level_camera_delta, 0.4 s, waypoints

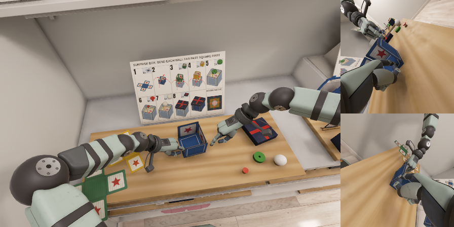R 184 620 335, 1 99 -11, -99 0 -11, 0, tips 28 65 80, 24 93 102, 5 34 54, -8 31 50. L -22 689 314, 10 99 3, -93 11 -35, 0, tips 28 -65 79, 24 -92 102, 4 -34 53, -9 -32 50. Base. Camera 715, -4 79 61, 100 5 0

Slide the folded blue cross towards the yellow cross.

R484565543511483508500t500500500i500500500m499500500r500500500 L498502501500500500500t500500500i501501500m500500500r500501501 B500500500
